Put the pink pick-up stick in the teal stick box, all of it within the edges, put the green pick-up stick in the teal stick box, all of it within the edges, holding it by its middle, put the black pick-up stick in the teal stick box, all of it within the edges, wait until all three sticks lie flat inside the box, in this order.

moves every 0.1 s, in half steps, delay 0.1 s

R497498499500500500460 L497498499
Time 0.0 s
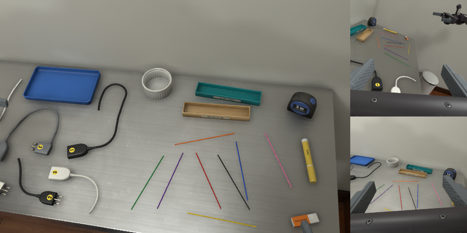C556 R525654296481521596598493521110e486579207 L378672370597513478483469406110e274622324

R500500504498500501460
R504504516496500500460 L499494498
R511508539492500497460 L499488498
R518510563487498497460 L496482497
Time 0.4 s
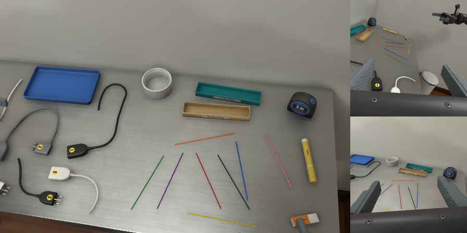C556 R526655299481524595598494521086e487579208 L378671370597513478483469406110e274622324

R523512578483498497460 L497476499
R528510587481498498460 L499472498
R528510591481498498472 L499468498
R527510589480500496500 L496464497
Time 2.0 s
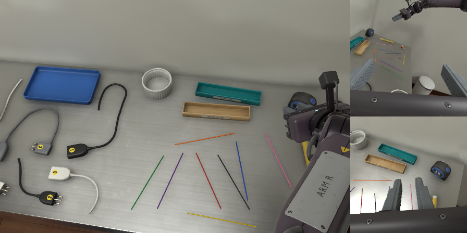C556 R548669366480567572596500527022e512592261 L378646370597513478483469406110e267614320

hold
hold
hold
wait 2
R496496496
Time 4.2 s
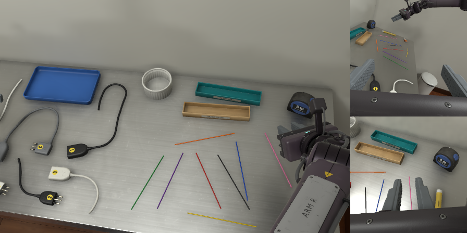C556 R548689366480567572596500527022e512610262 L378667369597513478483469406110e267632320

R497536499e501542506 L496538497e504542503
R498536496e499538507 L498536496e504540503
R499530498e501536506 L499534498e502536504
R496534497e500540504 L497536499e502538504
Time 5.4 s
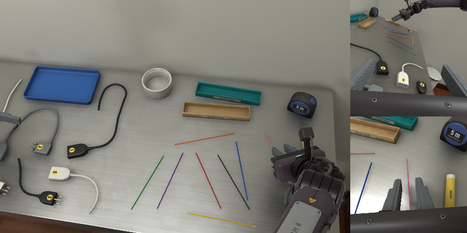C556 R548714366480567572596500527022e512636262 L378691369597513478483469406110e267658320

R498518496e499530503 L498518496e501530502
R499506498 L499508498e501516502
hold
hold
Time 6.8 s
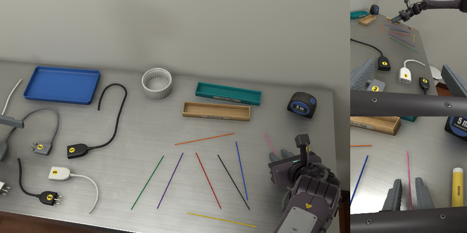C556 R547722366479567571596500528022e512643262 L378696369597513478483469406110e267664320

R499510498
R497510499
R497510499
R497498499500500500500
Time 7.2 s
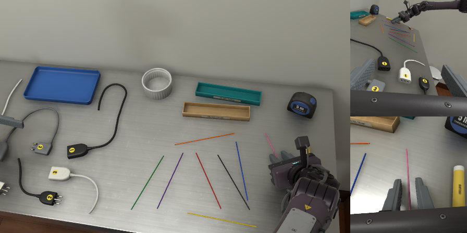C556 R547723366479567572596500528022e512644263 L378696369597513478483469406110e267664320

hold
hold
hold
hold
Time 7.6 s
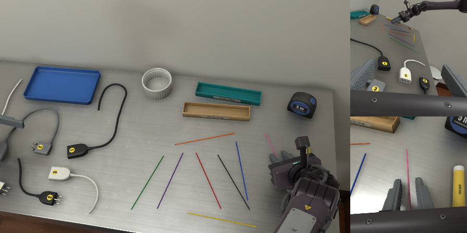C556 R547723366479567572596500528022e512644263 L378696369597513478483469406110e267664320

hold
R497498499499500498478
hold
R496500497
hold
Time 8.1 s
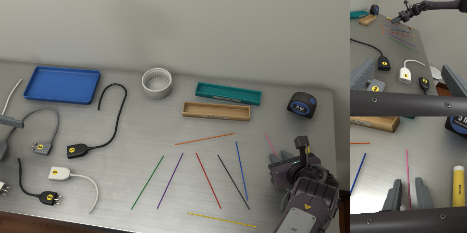C556 R547723366480567571596500528016e512644263 L378696369597513478483469406110e267664320

R499500498500500500500
R500500500
hold
hold
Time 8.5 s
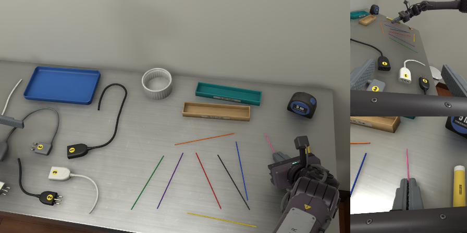C556 R547723366479567571596500528001e512644263 L378696369597513478483469406110e267664320

R497496499
R497490499
R496476502500504500500
R494466505499510503500
R490462516500520504500 L496498497
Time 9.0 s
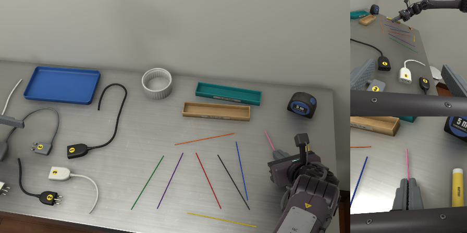C556 R547720366481567572597500525001e512643262 L378696369597513478483469406110e267664320

R485462528500530504500
R484470530498536505500
R482476531501536506500
R484482530501536506500
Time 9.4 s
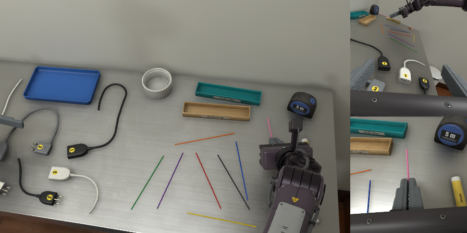C556 R544714373495567574600505502001e512640258 L378696369597513478483469406110e267664320

R484484530501536506500
R482486531501536506500
R483488529501536506500
R483488529503536505500
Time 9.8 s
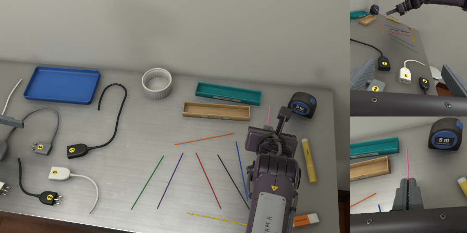C556 R541711380513567573596510474001e512640259 L378696369597513478483469406110e267664320

R481490530503536505500
R483492529503536505500
R482492531505536506500
R483494529504536504500
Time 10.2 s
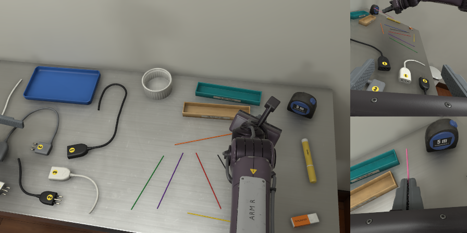C556 R538709387530566569585515449001e512643264 L378696369597513478483469406110e267664320

R483494529504536504500
R483494529504536504500
R483496529504536504500
R481496530504536504500e484516566
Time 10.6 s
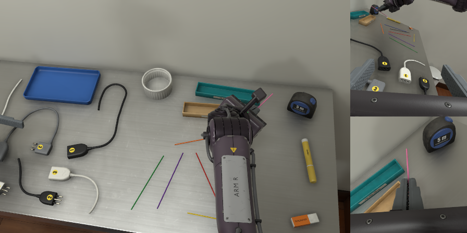C556 R534709394546565560567520428001e511647274 L378696369597513478483469406110e267664320

R480496528504536504500
R482496527505536502500
R482498527505536502500
R483498529506536504500
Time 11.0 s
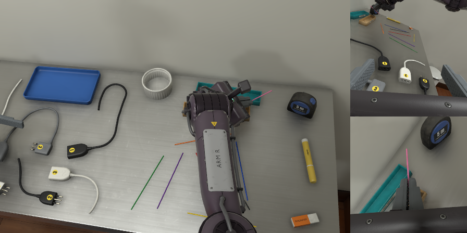C556 R531708401559565548544525414001e506651289 L378696369597513478483469406110e267664320

R483500529506536504500
R480500528507536501500
R480500528506536499500
R482502527506536499500
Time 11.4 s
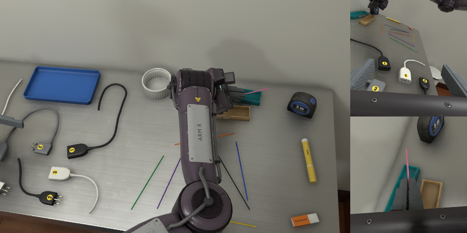C556 R527709407569564534518530406001e497656304 L378696369597513478483469406110e267664320

R480504528507536501500
R479506526507534501500
R481506525506534499500
R486508521505528497500
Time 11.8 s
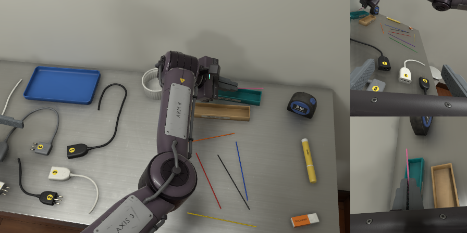C556 R523711414576563516491535407001e482657320 L377696369597513478483469406110e267664320

R487510515505522497500
R494510505504514498500
R496506502502506499500
R501504497
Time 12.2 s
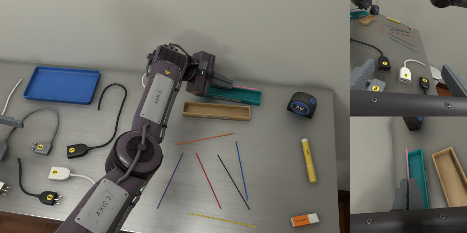C556 R521713418578562506478537410001e466655330 L377696370597513478483469406110e267664320

hold
hold
R499498494
hold
R497506490501502502500
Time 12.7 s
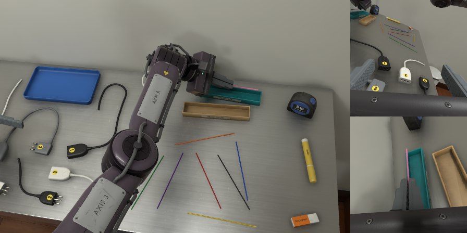C556 R521714418578562506478537410001e464655331 L377696369597513478483469406110e267664319

R496514487
R496518488
R500518491
R499516494
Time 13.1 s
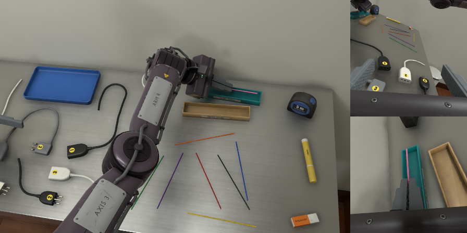C556 R520717417578562505476537410001e464656331 L377696369597513478483469406110e267664320

R499512494500500500510
R496506493500498500506
R498502492
hold
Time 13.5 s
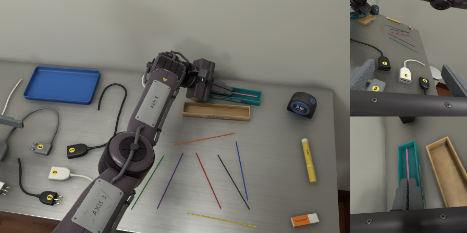C556 R520720417578562506477537410001e463657331 L377696370597513478483469406110e267664320

hold
hold
hold
hold
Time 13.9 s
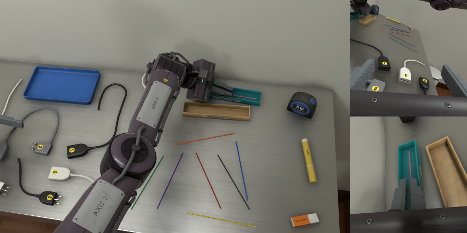C556 R520721417578562506477537410005e463657331 L377696369597513478483469406110e267664320

hold
hold
R500496491
R499496489
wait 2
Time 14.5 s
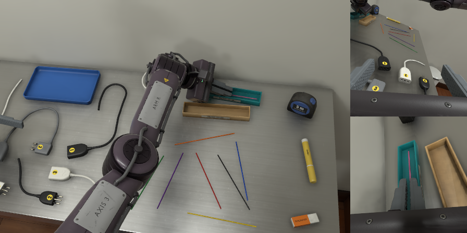C556 R520720417578562506477537410005e464658330 L377696369597513478483469406110e267664320

hold
R499490494
R498482492
R492466484498496501500
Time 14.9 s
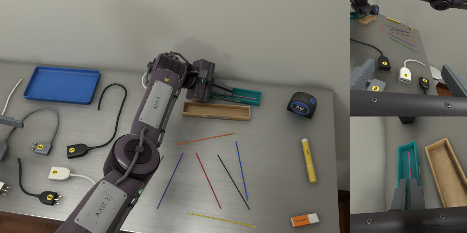C556 R520719417578562506477537410005e465657330 L377696369597513478483469406110e267664320

R480456474496488502517
R470462457494478501500
R455474442492470502500
R450484436489466501500
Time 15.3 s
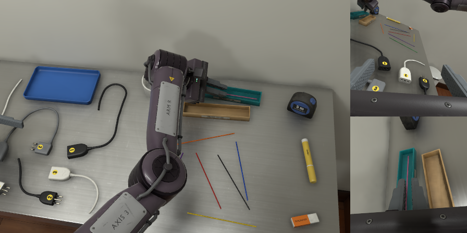C556 R515711410577563514489534407016e477659323 L377696369597513478483469406110e267664320

R448488437488464499500e529554443
R447492439488466499500e510572444
R447496439488466499500e489590438
R447498439487466497500e478594430
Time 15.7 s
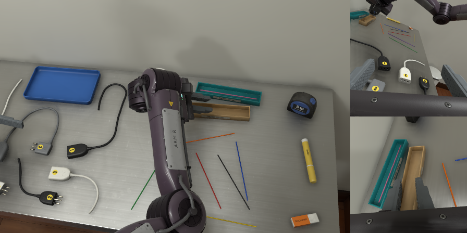C556 R503709397571564530515527405022e485672309 L377696369597513478483469406110e267664320

R450498436488466495500e475584428
R450498436491466496500e478566430
R448502437491466496500e483552430
R446504437490464494500e491536428
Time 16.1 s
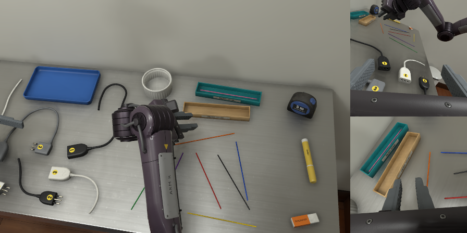C556 R492708384563565543541520411022e480691292 L377696369597513478483469406110e267664320

R446504437490464494500e500524428
R447506439490464494500e512510427
R447510439492464493500e530490427
R447512439492466493500e554468433
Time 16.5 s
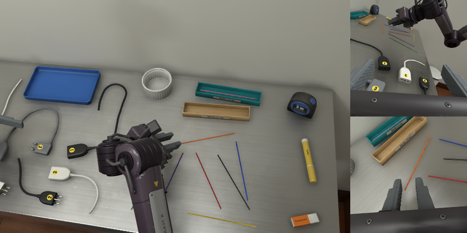C556 R480709370552565555565511425022e480697275 L377696369597513478483469406110e267664320

R448514441494466492500e577432444
R452516448495468494500e596398472
R458520456495472494500e597370496
R465520462496478496500e581362504
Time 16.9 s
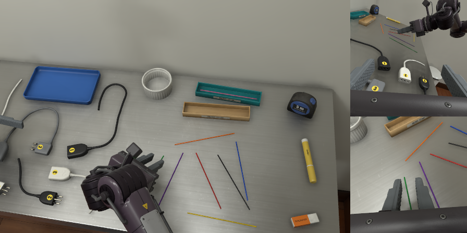C556 R468712359541565564582503443022e496683263 L377696369597513478483469406110e267664320

R479520471496486497500e553390503
R486518480497490499500e532418502
R492516484500492500500e520428499
R499512489500496500500e514452502
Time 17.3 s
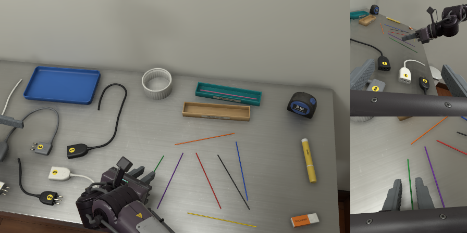C556 R463717353536566566588500452022e509659264 L377696369597513478483469406110e267664320

R502510495500498500500e506474504
hold
R502502499
hold
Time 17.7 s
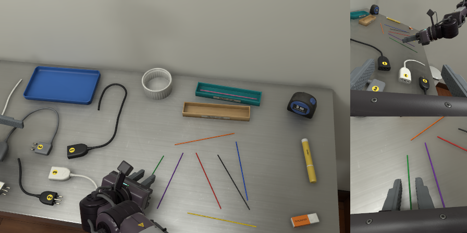C556 R463719352535566567588500453022e511651264 L377696369597513478483469406110e267664320

R501500497
hold
hold
R498506501
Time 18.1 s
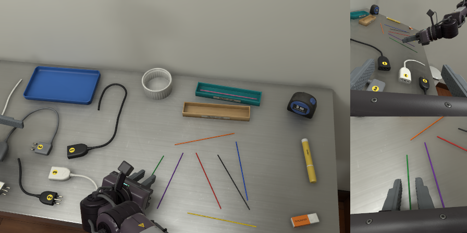C556 R463719352535566567589500454022e511651264 L377696369597513478483469406110e267664320

R501514502
R503518501
R502516499
R501512497
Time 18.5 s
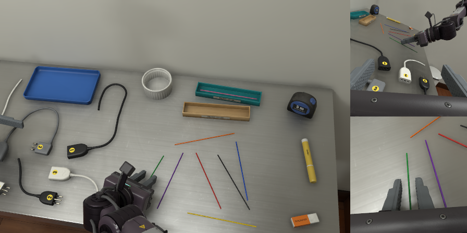C556 R464722353535566566588500453022e511651265 L377696369597513478483469406110e267664320

R501508497
hold
hold
hold
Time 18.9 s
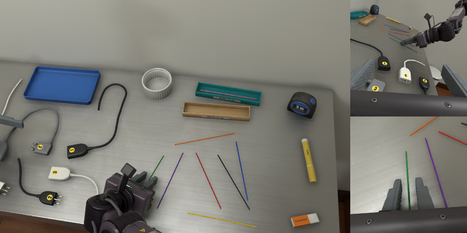C556 R464723353535566567589500453022e511651267 L377696369597513478483469406110e267664320

R498500496502500499478
R498502496
hold
hold
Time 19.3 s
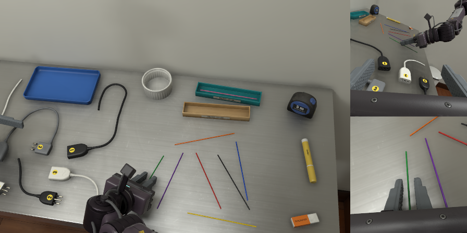C556 R464723353536565567588500453011e511651268 L377696369597513478483469406110e267664320

R498502496
hold
hold
hold
R498498496
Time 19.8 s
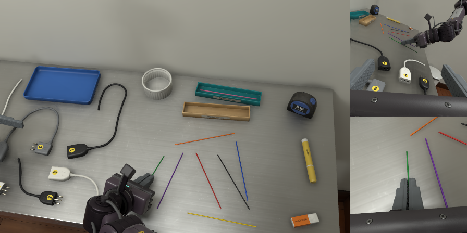C556 R464723353535565567589500453001e511650268 L377696369597513478483469406110e267664320

R498492496
R500484500
R501480502501502502500
R504478504499504503500e496526488
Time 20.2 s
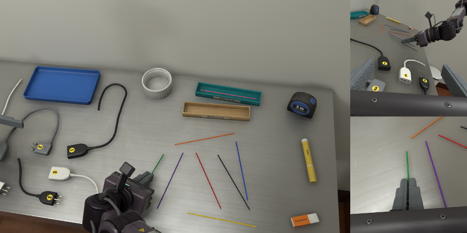C556 R464721354536565567588500453001e511650267 L377696369597513478483469406110e267664320

R510480511499506503500e491546496
R521480514501512502500e484564499
R528480515501514502500e476576501
R523482515501512502500
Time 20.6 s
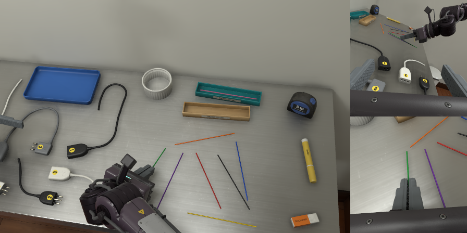C556 R465717356537565566586502450001e509658265 L377696369597513478483469406110e267664320

R522480522504514503500
R535478538504524504500e426630504
R547476548505530506500e402642505
R553482552505534506500e414600521
